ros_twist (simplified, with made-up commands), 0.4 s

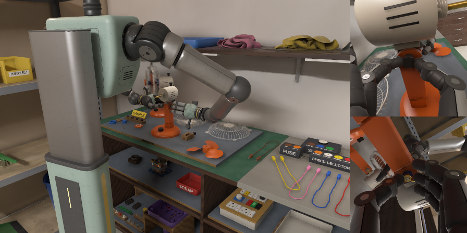R 522 -96 948, 23 97 0, -88 21 42, 13, tips 0 -16 145, 23 14 147, 0 15 147, -23 15 146. L 551 -9 958, -18 -98 2, -95 17 -26, 14, tips 0 17 144, 23 -87 142, 0 -15 146, -23 -87 142. Base. Camera -755 -717 1369, 85 42 -31, 43 -90 -2

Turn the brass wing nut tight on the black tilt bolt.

right_twist: {linear: {x: 0.021, y: -0.004, z: -0.002}, angular: {x: -0.45, y: -1.91, z: -0.01}}
right_gripper: {position: 0.013}
right_thumb: {thumb_x: 0.000, thumb_y: 0.000, thumb_z: 0.000}
right_index: {index_x: 0.000, index_y: 0.000, index_z: 0.000}
right_middle: {middle_x: 0.000, middle_y: 0.000, middle_z: 0.000}
right_ring: {ring_x: 0.000, ring_y: 0.000, ring_z: 0.000}
left_twist: {linear: {x: 0.000, y: 0.000, z: 0.000}, angular: {x: 0.00, y: 0.00, z: 0.00}}
left_gripper: {position: 0.000}
left_thumb: {thumb_x: 0.000, thumb_y: 0.000, thumb_z: 0.000}
left_index: {index_x: 0.000, index_y: 0.000, index_z: 0.000}
left_middle: {middle_x: 0.000, middle_y: 0.000, middle_z: 0.000}
left_ring: {ring_x: 0.000, ring_y: 0.000, ring_z: 0.000}
cmd_vel: {linear: {x: 0.000, y: 0.000}, angular: {z: 0.000}}
